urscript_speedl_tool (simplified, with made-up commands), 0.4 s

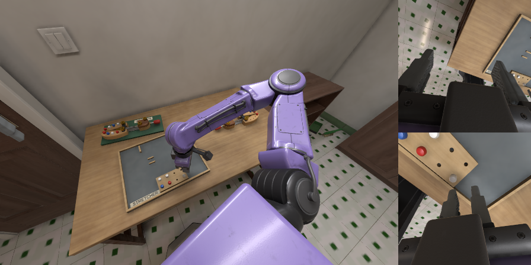R -52 513 259, 1 100 1, 12 -1 99, 22. L -533 277 198, 0 100 0, 78 0 63, 94. Base. Head -39 49. Camera 593, 0 75 66, 100 0 0

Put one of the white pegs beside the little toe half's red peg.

right: speedl(in_tool([0.012, -0.018, 0.033, 0.00, 0.00, 0.00]), a=5)
right: rq_move(195)
left: speedl(in_tool([0.000, 0.000, 0.000, 0.00, 0.00, 0.00]), a=5)
left: rq_move(0)
set_base([0.000, 0.000, 0.000])
set_head([0.00, 0.00])
